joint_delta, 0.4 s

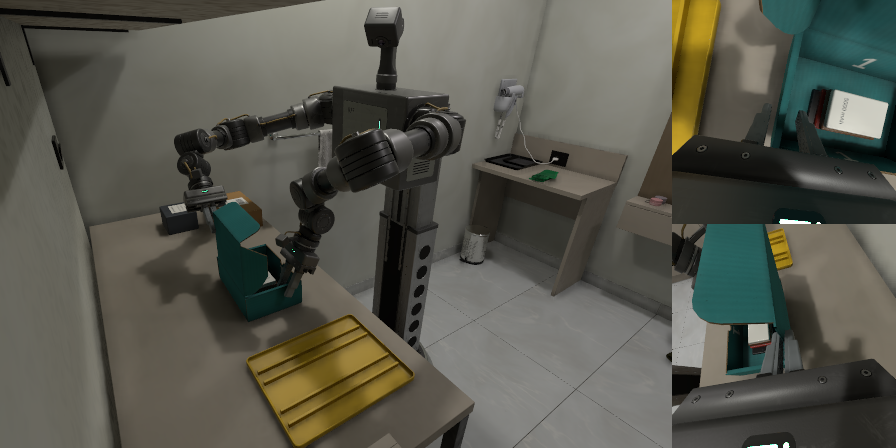R joints 74 26 -71 76 -59 16 50, 614 -41 174, 2 76 -64, 100 -3 0, 5. L joints 93 23 -123 118 -59 -39 -1, 514 178 61, 46 -1 -89, -2 -100 0, 35. Torso joints 814. Base. Camera 867 902 633, -52 -74 -43, -82 57 2

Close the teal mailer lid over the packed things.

R499500501503500498504501 L546517509543486529535500 B500500500
